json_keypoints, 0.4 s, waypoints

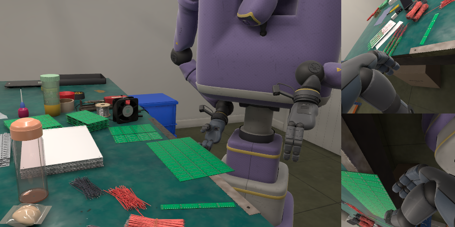R 148 -164 765, 98 -9 16, 16 5 -99, 36, tips 17 15 106, 26 66 107, 7 66 107. L 334 121 853, 0 0 -100, -100 0 0, 83, tips 17 11 104, 26 -92 107, 7 -92 107. Camera 1093 103 1135, -89 -37 -28, -39 92 3
{"right": {"points": [29.8, -153.8, 745.6, 143.3, -165.5, 792.0, 152.4, -162.8, 737.1], "thumb": [16.8, 14.6, 105.5], "index": [26.3, 66.0, 106.6], "middle": [7.2, 66.0, 106.6]}, "left": {"points": [333.9, 121.3, 973.4, 282.3, 121.4, 853.6, 384.9, 121.5, 853.3], "thumb": [16.8, 10.8, 104.2], "index": [26.3, -91.8, 106.6], "middle": [7.2, -91.8, 106.6]}}

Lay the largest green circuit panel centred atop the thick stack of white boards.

{"right": {"points": [40.2, -150.2, 728.7, 153.2, -153.4, 777.6, 163.2, -153.7, 723.1], "thumb": [16.9, 14.4, 105.5], "index": [26.3, 65.1, 106.6], "middle": [7.2, 66.5, 106.6]}, "left": {"points": [333.8, 121.5, 973.3, 282.3, 121.6, 853.4, 384.9, 121.7, 853.3]}}
